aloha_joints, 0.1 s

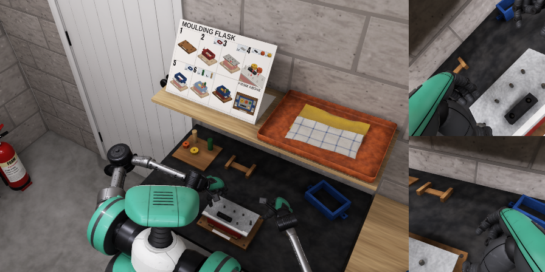R joints 62 79 -45 128 -107 49 -120, 513 -180 884, 3 51 -86, 100 0 3, 32, tips 15 14 124, 15 79 126, 6 44 74, -10 40 66, -21 39 60. L joints 105 39 -81 130 60 -88 77, 451 18 895, -1 -1 -100, -98 22 1, 52, tips 15 -12 125, 21 -80 125, 4 -78 125, -13 -80 122, -28 -81 110. Torso joints 142. Base. Camera -335 -493 2186, 58 41 -70, 54 -84 -4
[1.836, 0.687, -1.422, 2.267, 1.045, -1.530, 1.345, 0.54, 0.015, -0.012, 0.125, 0.021, -0.080, 0.125, 0.004, -0.078, 0.125, -0.013, -0.080, 0.122, -0.028, -0.081, 0.110, 1.077, 1.386, -0.793, 2.238, -1.873, 0.852, -2.097, 0.34, 0.015, 0.014, 0.124, 0.015, 0.079, 0.126, 0.006, 0.044, 0.074, -0.010, 0.040, 0.066, -0.021, 0.039, 0.060, 0.142, 0.000, 0.000, 0.000]

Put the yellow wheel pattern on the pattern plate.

[1.807, 0.894, -1.376, 2.242, 1.129, -1.363, 1.031, 0.71, 0.015, -0.005, 0.125, 0.021, -0.088, 0.125, 0.004, -0.088, 0.125, -0.013, -0.089, 0.122, -0.028, -0.089, 0.109, 1.077, 1.386, -0.793, 2.238, -1.873, 0.852, -2.097, 0.34, 0.015, 0.014, 0.124, 0.015, 0.079, 0.126, 0.006, 0.044, 0.074, -0.010, 0.040, 0.066, -0.021, 0.039, 0.060, 0.142, 0.000, 0.000, 0.000]
